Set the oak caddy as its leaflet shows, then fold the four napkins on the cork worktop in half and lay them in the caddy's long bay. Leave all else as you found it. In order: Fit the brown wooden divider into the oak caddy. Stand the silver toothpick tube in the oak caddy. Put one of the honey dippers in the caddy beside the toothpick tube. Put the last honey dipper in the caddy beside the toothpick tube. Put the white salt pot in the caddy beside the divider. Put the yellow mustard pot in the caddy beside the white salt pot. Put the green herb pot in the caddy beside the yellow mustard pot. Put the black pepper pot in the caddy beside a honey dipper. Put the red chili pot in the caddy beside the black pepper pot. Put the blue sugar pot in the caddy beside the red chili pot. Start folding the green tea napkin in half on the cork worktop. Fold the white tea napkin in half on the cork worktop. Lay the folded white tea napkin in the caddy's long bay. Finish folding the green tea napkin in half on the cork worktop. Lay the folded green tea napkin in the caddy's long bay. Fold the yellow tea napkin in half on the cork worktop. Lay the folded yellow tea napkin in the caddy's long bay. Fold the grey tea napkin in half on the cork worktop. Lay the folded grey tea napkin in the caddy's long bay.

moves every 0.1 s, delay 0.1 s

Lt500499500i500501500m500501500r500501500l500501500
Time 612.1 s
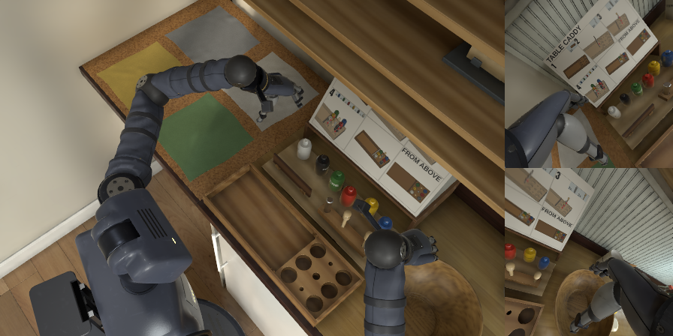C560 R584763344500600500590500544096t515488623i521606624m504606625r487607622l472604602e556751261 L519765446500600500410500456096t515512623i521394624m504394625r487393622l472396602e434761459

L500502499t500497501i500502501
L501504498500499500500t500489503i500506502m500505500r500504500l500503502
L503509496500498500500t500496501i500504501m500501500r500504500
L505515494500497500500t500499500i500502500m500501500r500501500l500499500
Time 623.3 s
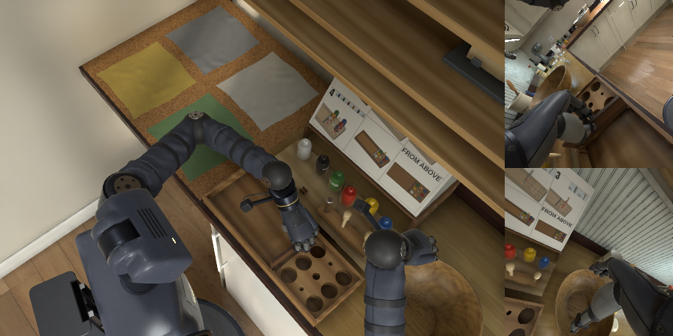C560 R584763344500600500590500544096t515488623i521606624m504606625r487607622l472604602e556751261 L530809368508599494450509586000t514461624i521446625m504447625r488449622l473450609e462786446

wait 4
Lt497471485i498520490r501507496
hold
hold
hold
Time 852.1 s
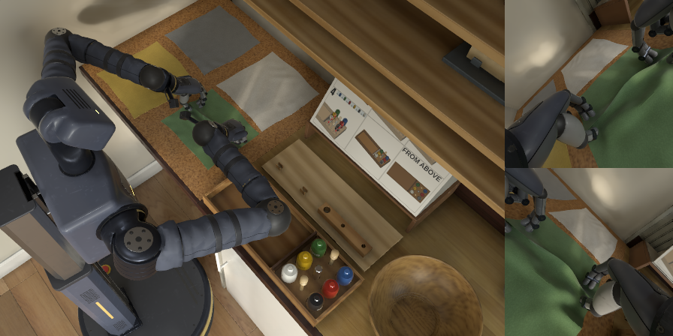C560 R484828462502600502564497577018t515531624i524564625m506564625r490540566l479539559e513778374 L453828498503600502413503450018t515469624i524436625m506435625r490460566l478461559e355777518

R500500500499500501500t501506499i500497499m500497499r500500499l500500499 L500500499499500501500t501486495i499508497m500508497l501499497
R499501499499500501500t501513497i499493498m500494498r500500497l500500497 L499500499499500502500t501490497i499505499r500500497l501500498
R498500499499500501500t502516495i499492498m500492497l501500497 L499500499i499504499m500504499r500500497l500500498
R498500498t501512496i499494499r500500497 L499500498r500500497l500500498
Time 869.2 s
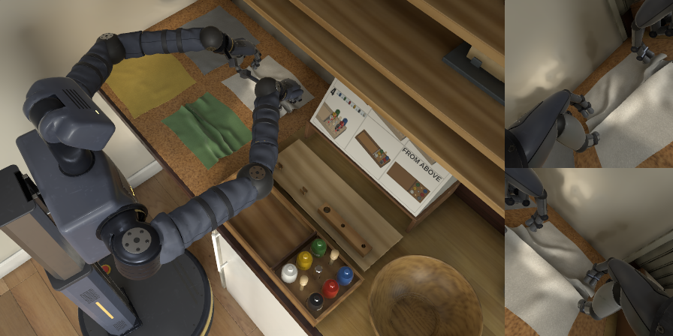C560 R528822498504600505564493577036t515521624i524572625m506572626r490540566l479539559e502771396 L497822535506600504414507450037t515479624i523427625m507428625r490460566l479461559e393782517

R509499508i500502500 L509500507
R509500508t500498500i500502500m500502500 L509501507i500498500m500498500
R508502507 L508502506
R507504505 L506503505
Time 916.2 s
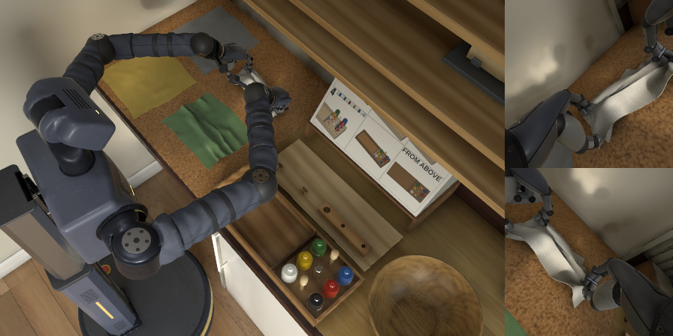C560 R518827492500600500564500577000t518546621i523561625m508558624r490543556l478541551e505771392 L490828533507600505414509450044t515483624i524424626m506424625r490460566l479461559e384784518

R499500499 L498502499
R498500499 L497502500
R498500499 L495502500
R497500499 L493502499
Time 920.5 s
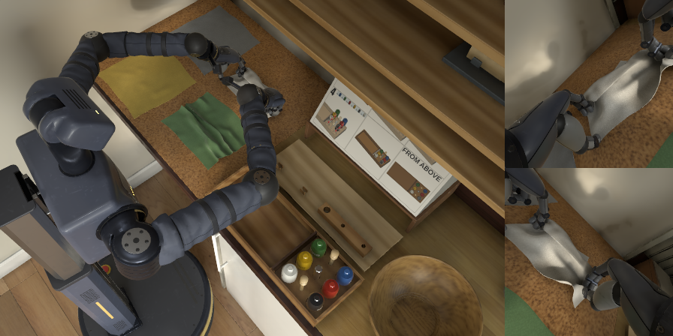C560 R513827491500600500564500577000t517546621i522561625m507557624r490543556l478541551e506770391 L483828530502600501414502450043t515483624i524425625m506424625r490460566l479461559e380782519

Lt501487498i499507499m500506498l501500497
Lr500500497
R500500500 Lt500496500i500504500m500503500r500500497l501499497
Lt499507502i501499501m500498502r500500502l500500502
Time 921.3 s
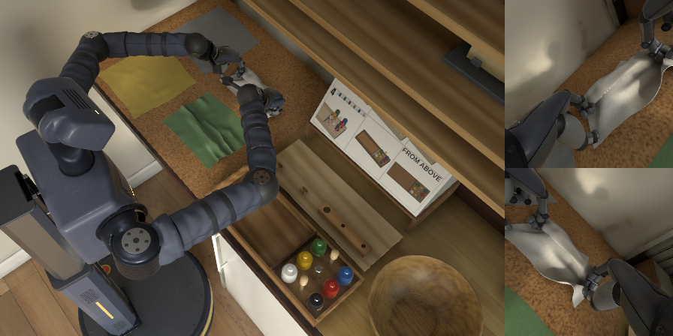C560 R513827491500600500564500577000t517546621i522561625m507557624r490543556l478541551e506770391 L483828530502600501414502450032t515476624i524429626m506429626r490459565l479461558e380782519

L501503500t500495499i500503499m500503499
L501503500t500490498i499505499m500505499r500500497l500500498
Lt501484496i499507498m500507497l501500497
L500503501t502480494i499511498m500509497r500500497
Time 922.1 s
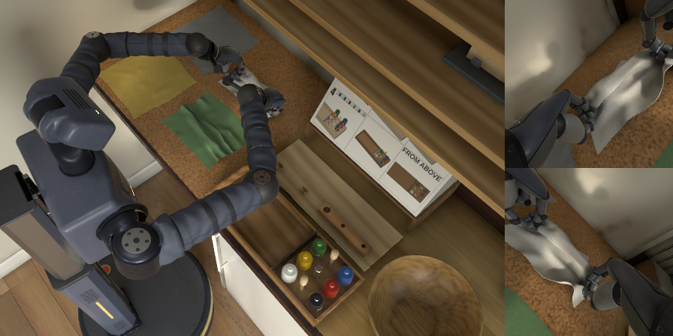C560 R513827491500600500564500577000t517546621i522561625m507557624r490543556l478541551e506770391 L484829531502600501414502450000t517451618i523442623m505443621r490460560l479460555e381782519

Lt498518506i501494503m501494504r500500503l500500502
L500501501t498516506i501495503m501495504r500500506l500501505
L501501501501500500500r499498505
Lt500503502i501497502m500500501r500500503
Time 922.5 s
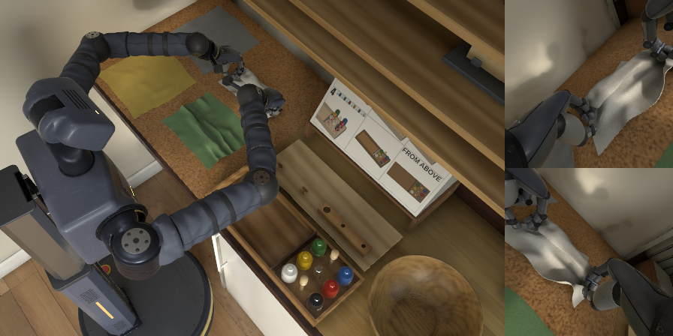C560 R513826490500600500564500577000t517546621i522561625m507557624r490543556l478541551e506770391 L484828531502600502414503450011t515466624i523441625m506439625r490460565l479461558e381782519

L502503501500500499500t500496499i500499500m500502499r500500501
L501503501t501491498i500502500m500504499r500500498l500499498
L501503502t502487496i500503499m500505498r500500497l501500497
Lt502487496i500505499m500505498r500500497l501499497
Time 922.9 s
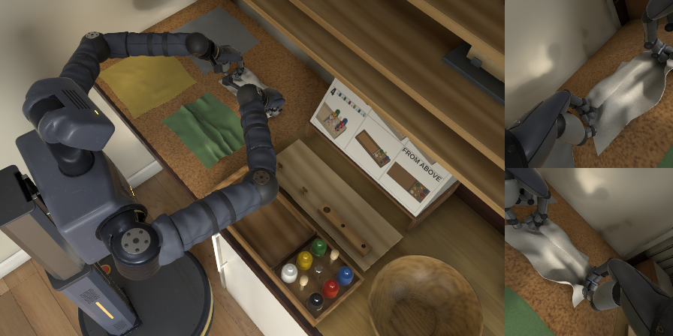C560 R513827490500600500564500577000t517546621i522561625m507557624r490543556l478541551e506770391 L484828532503600502414504450002t516459623i523442625m506443624r490460564l479461557e381782519

L501502501501500500500t502485494i499507497m499507497r500500497l501499498
L500502501t501486494i498508497m499507497r500500497l500500498
L500502501501500499500t502483492i498509496m499508496r500500497l500500498
Lt499507504i501500502m501500503r500500505l500501504
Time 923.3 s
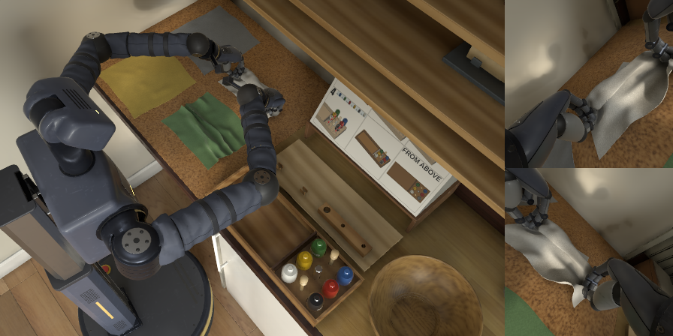C560 R513827490500600500564500577000t517546621i522561625m507557624r490543556l478541551e506770391 L485829532504600502414505450000t516452620i523445624m505447622r490460561l479460555e381782519

L500501501t499507504
L501502502500500500500t499505503i501501501m501501502
L501503501500500499500t500499501i500503500m500504500
L501503501t500497501i500503501m500505500
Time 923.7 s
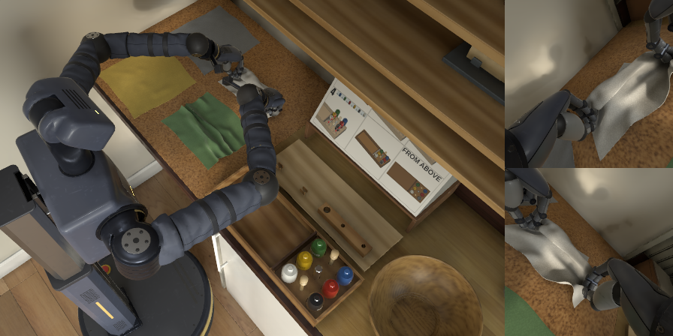C560 R513826490500600500564500577000t517546621i522561625m507557624r490543556l478541551e506770391 L485828532506600503414506450000t515458624i524447625m506448625r490460566l479461559e381782519

L501503501t500496500i500503501m500505500
L501503501501500500500t500495499i500505499
Lt501487495i498507497m499507496r500500499
Lt502473489i496512495m498512493r500500497l500500498
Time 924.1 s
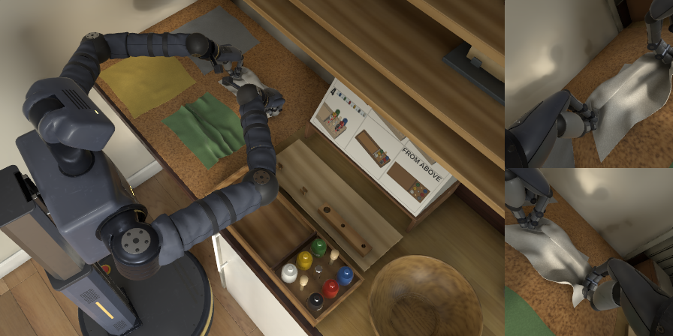C560 R513826490500600500564500577000t517546621i522561625m507557624r490543556l478541551e506770391 L486828532506600504414507450000t515458625i524451625m507451626r490460566l479461559e381783519

Lt504462480i494516492m498517489l501500497
Lr500500497
L501503501r500500497l501499497
Lt504467482i493515493m498515490
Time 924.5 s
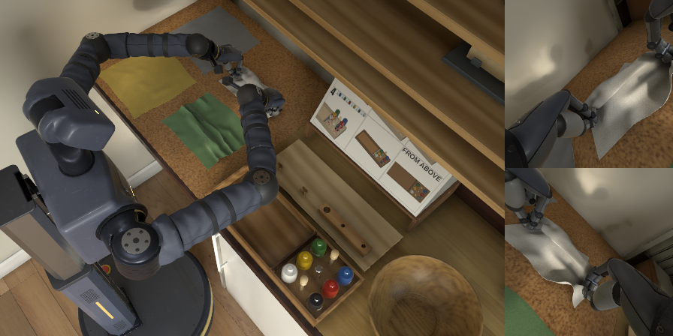C560 R513827491500600500564500577000t517546621i522561625m507557624r490543556l478541551e506770391 L485828533506600504414507450000t516451623i526452625m506453625r490460562l479461556e381783519

Lt504470483i493514493r500500497l500500498
Lt503474486i494512494m499513492r500500499
L500501500t501489494i497505498m500505496r500500502l500500502
L500499500t500507500i499496499m500494499r500501503l500500502
L500498500t500515501i500491500m500489500r499500505l500499504
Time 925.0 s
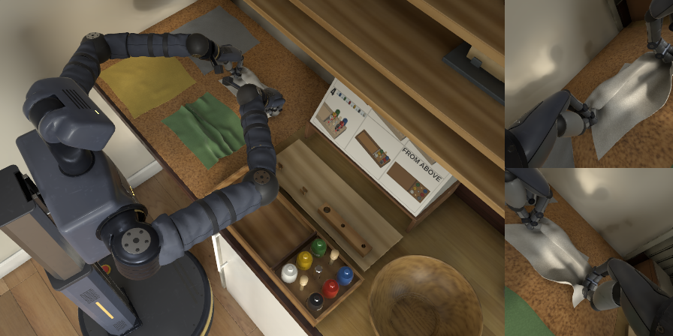C560 R513827490500600500564500577000t517546621i522561625m507557624r490543556l478541551e506770391 L486828533506600504414507450000t515450623i524452625m506452625r491460560l479461554e381783519

L500496500499500500500t499514502i500491500m500491501l500500503
L499494499499500501500t500518504i501490501m501489503r500499503
L498493499t499514503i500493501m501491502l500500501
L498494499t500509500i499493500m500493500r500500501l500500501
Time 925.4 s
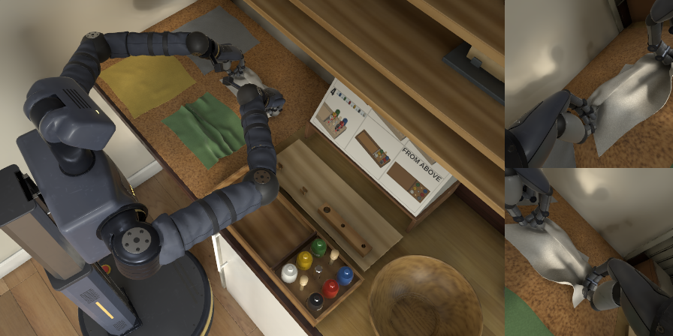C560 R513827491500600500564500577000t517546621i522561625m507557624r490543556l478541551e506770391 L485827533505600503414506450009t515465624i525440625m506441625r490460566l479461559e381782519

L499495500t500506500i499494500m500494500
L499496500t500505500i500495500m500495500
L499496499t500506500i500495500m500495500
L498497499t500504500
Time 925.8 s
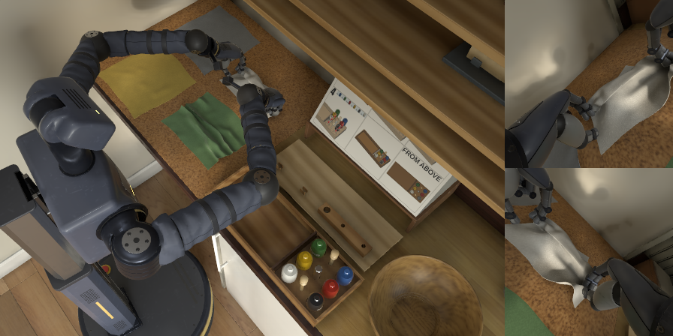C560 R513827491500600500564500577000t517546621i522561625m507557624r490543556l478541551e506770391 L485825532505600503414506450025t515473624i524433625m506433625r490460566l478461559e380781519

L498497500t500505500i500495500m500495500
L498497500
L498497499t500505500i500495500m500495500
L498497499i500497500
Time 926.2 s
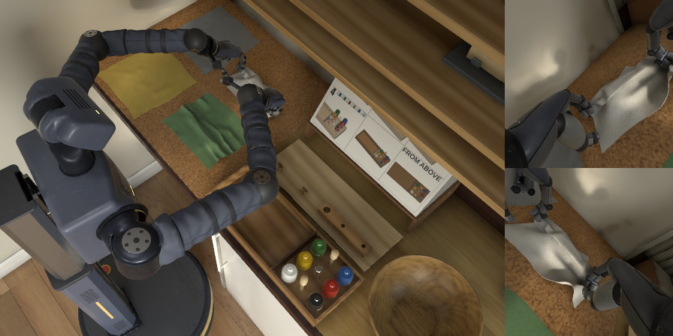C560 R513827491500600500564500577000t517546621i522561625m507557624r490543556l478541551e506770391 L484824532505600503414506450034t515478624i524428625m506428625r490460566l478461559e380781519

L499497500t500505500i500496500m500496500
L499497500
L498498500t500504500i500496500m500496500
L498498499
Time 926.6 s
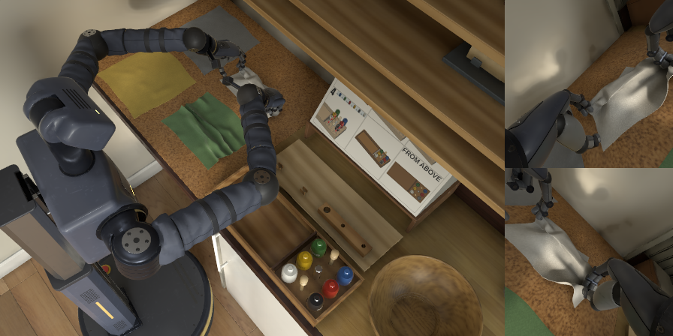C560 R513827491500600500564500577000t517546621i522561625m507557624r490543556l478541551e506770391 L483822532505600503414506450044t515483624i524424625m506424625r490460566l478461559e379780519

L499498499
Li500499500
hold
hold
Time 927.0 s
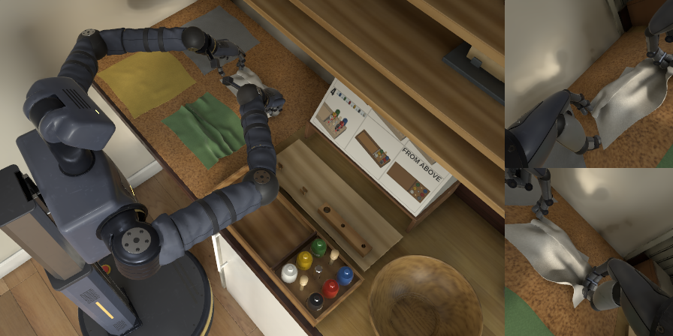C560 R513827491500600500564500577000t517546621i522561625m507557624r490543556l478541551e506770391 L483822532505600503414506450049t515485624i524421625m506421625r490460566l478461559e379780519

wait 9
L500502499501500499500
L500505498502500497500
L500507497503500495500
L500508497503500495500
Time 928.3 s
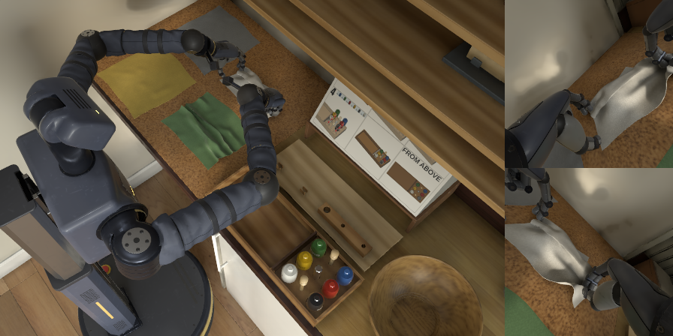C560 R513827491500600500564500577000t517546621i522561625m507557624r490543556l478541551e506770391 L483824531509599506414511450049t515485624i524421625m506421625r490460566l478461559e377781519

L500508497503500495500
L500507497502500495500
L500505498
L500503499
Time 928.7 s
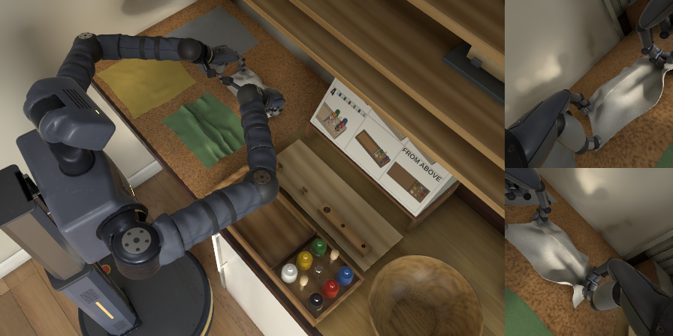C560 R513827491500600500564500577000t517546621i522561625m507557624r490543556l478541551e506770391 L483827531515599508415517450049t515485624i524421625m506421625r490460566l478461559e374783519

L501503500
L500503500
Lt501500500
L500502500
L502502501t501501500
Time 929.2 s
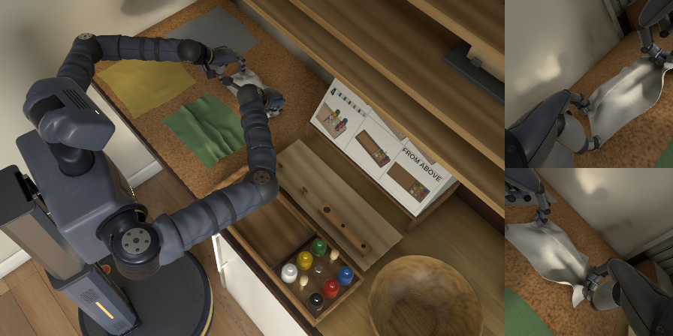C560 R513827491500600500564500577000t517546621i522561625m507557624r490543556l478541551e506770391 L484827530515599508415517450049t514485624i524421625m506421625r490460566l478461559e374783518

L503502502
L503502502
L503502503
L504503504
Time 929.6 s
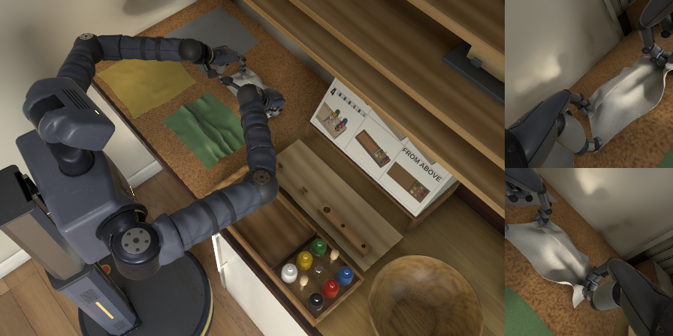C560 R513827490500600500564500577000t517546621i522561625m507557624r490543556l478541551e506770391 L484827531515599508415517450053t514489624i524421625m506421625r490460566l478461559e376783518

L504503504t501496500
L504503503t500496500i500501500m500501500
L504503504t500492500i500503500m500503500r500500499l501500499
L504503504t500487499i500505499m500505499r500500497l501500497
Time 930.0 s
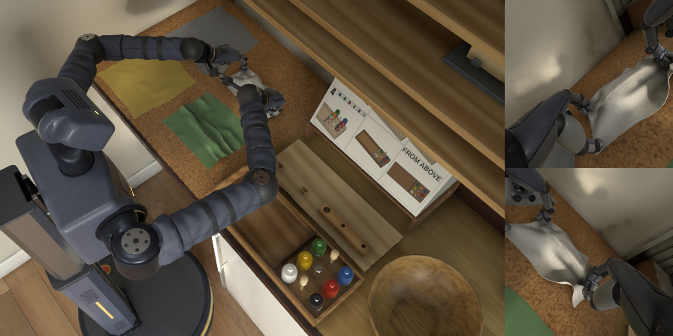C560 R513826490500600500564500577000t517546621i522561625m507557624r490543556l478541551e506770391 L485827532515599508415517450055t515491624i524421625m506421625r490460566l478461559e377784518

L504503504t500485499i499505499m500505499
L505502503t500489499i500504500m500504499r500500497l501500497
L504501503t500495500r500500497l500500498
L503501503t500499500i500502500m500502500l500500498
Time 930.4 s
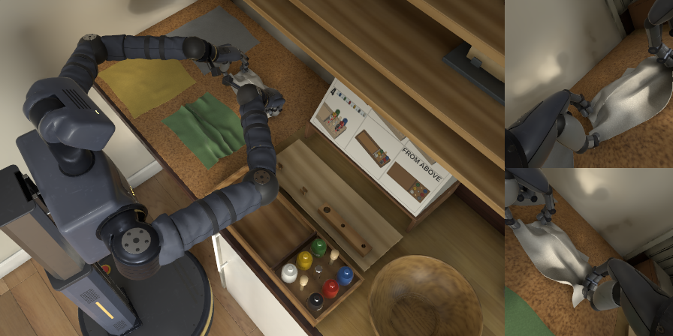C560 R513827491500600500564500577000t517546621i522561625m507557624r490543556l478541551e506770391 L487827533515599508415517450037t515479624i523427625m506427624r490460563l479460556e378784518

L503501503r500499498l500499498
L504501503i500501500l500499499
L504501503t500500501r500499500l500500501
Lm500500501r500500501
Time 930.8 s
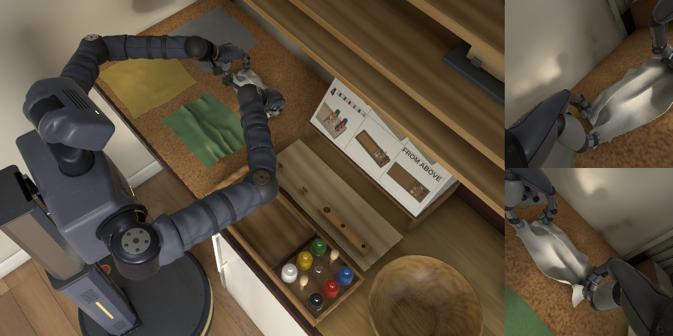C560 R513826491500600500564500577000t517546621i522561625m507557624r490543556l478541551e506770391 L489827534515599508415517450036t515480624i523429625m506428624r490459560l479460554e380784518

Lr500500502l500501502
L500502501m500501500r500500502l501500502
Li500501500r500500502
Lm500501500
Lr500500501l500501501
hold
Lr500500501
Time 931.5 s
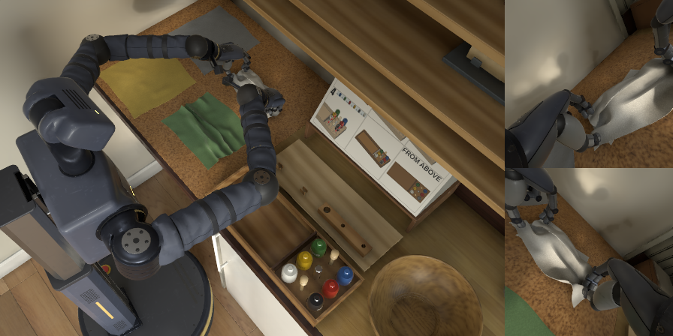C560 R513827490500600500564500577000t517546621i522561625m507557624r490543556l478541551e506770391 L489827535515599508415517450036t516481625i524430625m506429625r490459564l479461558e380784518

Ll500500501
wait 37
R500498500
R500494501
R501489501
R500485502
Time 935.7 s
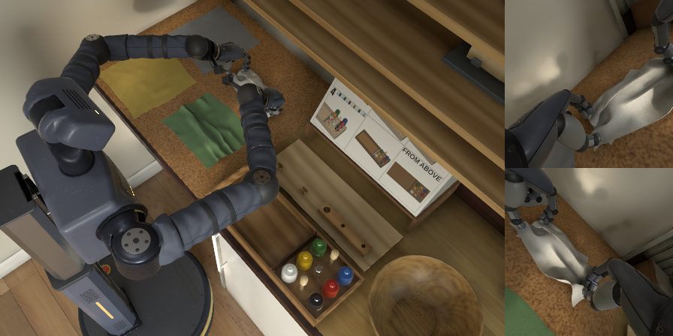C560 R513825491500600500564500577000t517546621i522561625m507557624r490543556l478541551e506770391 L489827535515599508415517450036t516481625i524430625m506429625r490459564l479461558e380784518

R500480502
R499477503 Lt499505499i500491500m500491500r500500502l500500501
R498477504 Lt499506499
R497478506 Lt499507499
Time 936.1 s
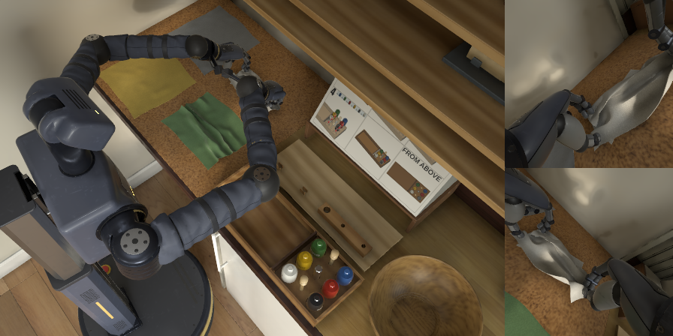C560 R513817491500600500564500577000t517546621i522561625m507557624r490543556l478541551e506765391 L489827535515599508415517450038t516481625i524428625m506428625r490459565l479461559e380784518

R496478507 Lt499507500
R495477508
R494478509 Lt499507500
R493479510 Lt499506500
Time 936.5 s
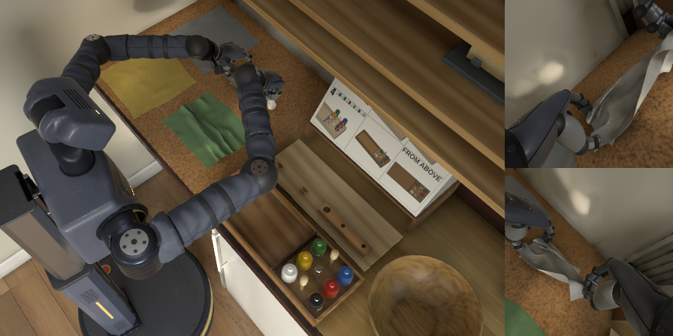C560 R511808494500600500564500577000t517546621i522561625m507557624r490543556l478541551e504760394 L489827535515599508415517450048t515484624i524421625m506421625r490459566l478461559e380784518

R493480511 Lt499506501
R492480511
R491481512
R491482512
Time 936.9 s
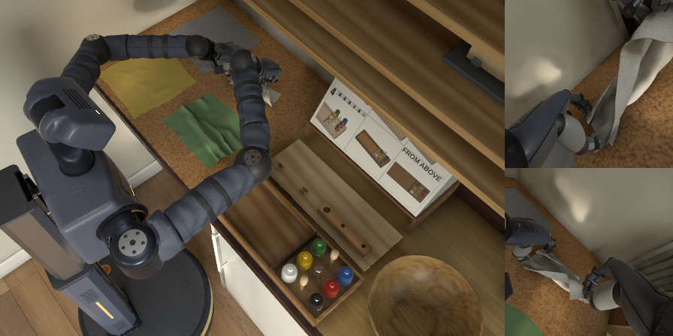C560 R507798499500600500564500577000t517546621i522561625m507557624r490543556l478541551e499754400 L489827535515598508415517450050t515485624i524421625m506421625r490459566l478461559e380784518

R492484512
R492487510 Lt499506500
R495490507
R497493504
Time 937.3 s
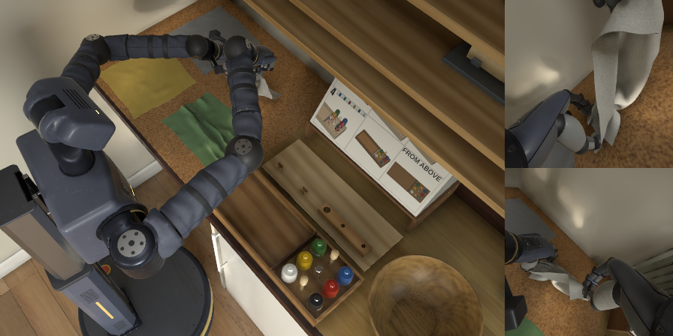C560 R504792503500600500564500577000t517546621i522561625m507557624r490543556l478541551e495752404 L489827535515598508415517450050t515485624i524421625m506421625r490459566l478461559e380784518

hold
R500499501
Rm498486493
R500500500
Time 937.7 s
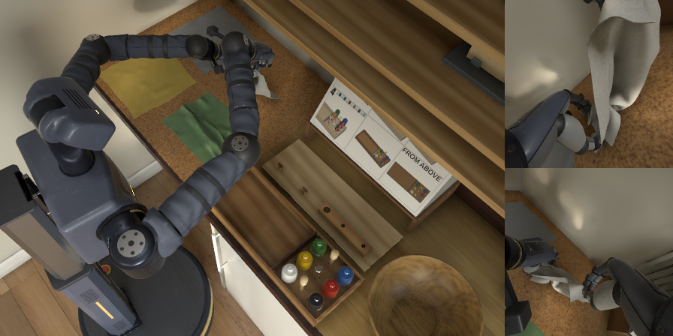C560 R503790505500600500564500577000t517546621i522561625m507557624r490543556l478541551e494751405 L489827535515599508415517450050t515486624i524421625m506421625r490459566l478461559e380784518

hold
hold
hold
hold
Lt498505501
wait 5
Lt499505499
hold
hold
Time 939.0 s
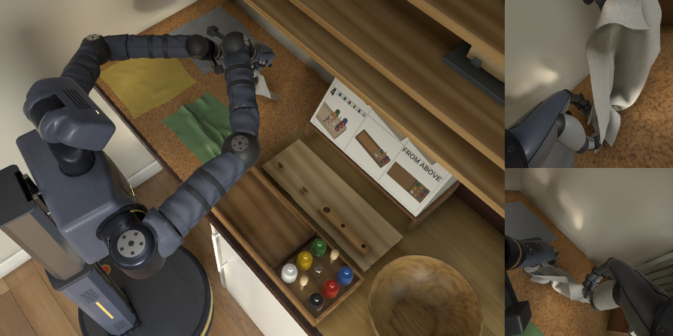C560 R503790505500600500564500577000t517546621i522561625m507556624r490543556l478541551e494751405 L489827535515599508415517450050t515486625i524421625m506421625r490459566l478461559e380784518

hold
hold
hold
hold
Lt499504500
hold
hold
hold
hold
hold
hold
Lt499504501
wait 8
Lt499504499
hold
hold
hold
hold
hold
